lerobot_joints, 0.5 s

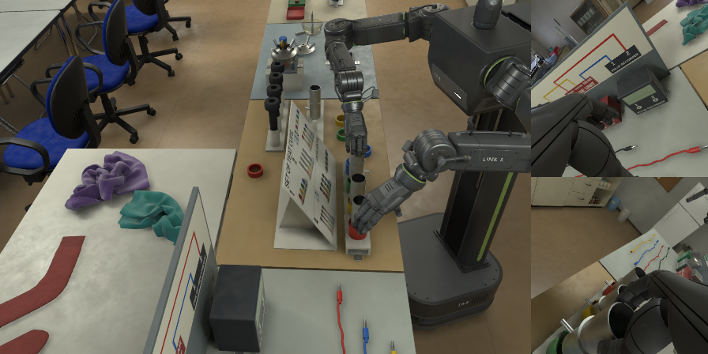R joints 80 29 -88 110 81 -53 1, 430 47 217, -1 1 -100, 18 98 0, 35, tips 13 14 104, 19 62 106, 3 62 106, -11 54 102, -23 57 92. L joints 121 73 -112 89 89 -61 16, 562 441 355, 0 0 -100, -100 0 0, 81, tips 13 10 103, 18 -89 104, 3 -90 105, -11 -90 102, -24 -88 86. Torso joints 765. Base. Camera 927 1072 1140, -14 -73 -67, -96 26 -8
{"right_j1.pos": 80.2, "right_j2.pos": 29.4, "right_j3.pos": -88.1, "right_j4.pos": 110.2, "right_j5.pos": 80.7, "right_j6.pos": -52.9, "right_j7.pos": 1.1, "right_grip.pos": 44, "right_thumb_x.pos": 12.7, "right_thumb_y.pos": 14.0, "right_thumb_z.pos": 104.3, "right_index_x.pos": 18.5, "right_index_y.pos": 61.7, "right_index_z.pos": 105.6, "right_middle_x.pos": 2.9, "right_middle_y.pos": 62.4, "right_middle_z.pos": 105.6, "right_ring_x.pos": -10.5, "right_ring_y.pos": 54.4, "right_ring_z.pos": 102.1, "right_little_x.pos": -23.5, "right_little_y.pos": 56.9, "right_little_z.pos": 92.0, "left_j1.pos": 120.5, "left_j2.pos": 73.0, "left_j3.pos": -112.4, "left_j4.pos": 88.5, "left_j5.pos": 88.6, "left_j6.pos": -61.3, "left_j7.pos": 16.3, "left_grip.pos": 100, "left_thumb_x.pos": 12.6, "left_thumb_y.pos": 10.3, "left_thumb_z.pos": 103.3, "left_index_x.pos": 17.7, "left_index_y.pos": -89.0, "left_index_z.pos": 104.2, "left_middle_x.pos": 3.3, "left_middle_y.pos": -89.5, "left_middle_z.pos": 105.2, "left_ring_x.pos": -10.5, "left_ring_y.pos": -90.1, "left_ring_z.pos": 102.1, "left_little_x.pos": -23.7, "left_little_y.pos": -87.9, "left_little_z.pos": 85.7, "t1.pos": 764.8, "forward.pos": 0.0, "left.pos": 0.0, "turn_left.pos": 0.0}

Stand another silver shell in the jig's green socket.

{"right_j1.pos": 75.0, "right_j2.pos": 29.1, "right_j3.pos": -90.7, "right_j4.pos": 108.1, "right_j5.pos": 75.1, "right_j6.pos": -48.9, "right_j7.pos": 0.6, "right_grip.pos": 26, "right_thumb_x.pos": 13.7, "right_thumb_y.pos": 44.1, "right_thumb_z.pos": 94.6, "right_index_x.pos": 17.4, "right_index_y.pos": 44.6, "right_index_z.pos": 101.4, "right_middle_x.pos": 3.3, "right_middle_y.pos": 50.2, "right_middle_z.pos": 101.7, "right_ring_x.pos": -10.2, "right_ring_y.pos": 52.0, "right_ring_z.pos": 101.4, "right_little_x.pos": -23.4, "right_little_y.pos": 56.8, "right_little_z.pos": 92.0, "left_j1.pos": 120.5, "left_j2.pos": 73.0, "left_j3.pos": -112.4, "left_j4.pos": 88.6, "left_j5.pos": 88.6, "left_j6.pos": -61.3, "left_j7.pos": 16.3, "left_grip.pos": 100, "left_thumb_x.pos": 12.6, "left_thumb_y.pos": 10.3, "left_thumb_z.pos": 103.3, "left_index_x.pos": 17.7, "left_index_y.pos": -89.0, "left_index_z.pos": 104.2, "left_middle_x.pos": 3.3, "left_middle_y.pos": -89.5, "left_middle_z.pos": 105.2, "left_ring_x.pos": -10.5, "left_ring_y.pos": -90.1, "left_ring_z.pos": 102.1, "left_little_x.pos": -23.7, "left_little_y.pos": -87.9, "left_little_z.pos": 85.7, "t1.pos": 764.9, "forward.pos": 0.0, "left.pos": 0.0, "turn_left.pos": 0.0}
